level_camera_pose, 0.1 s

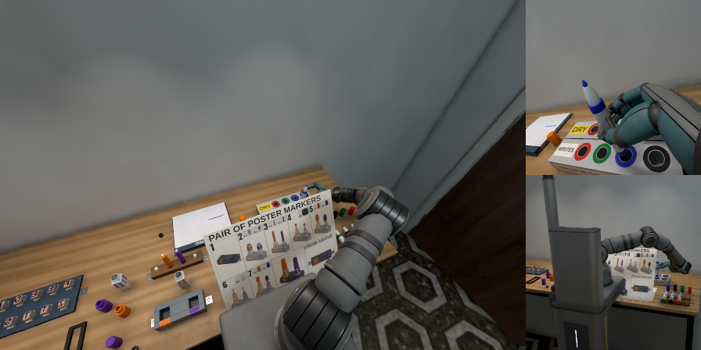R 171 647 543, -89 37 -27, -30 -1 95, 15, tips 12 25 105, 20 53 105, 5 53 105. Base. Camera 763, 0 69 72, 100 0 0
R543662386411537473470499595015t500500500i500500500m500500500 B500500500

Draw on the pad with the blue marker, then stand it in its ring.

R543663386411537472470500595000t501510498i500496498m500496499
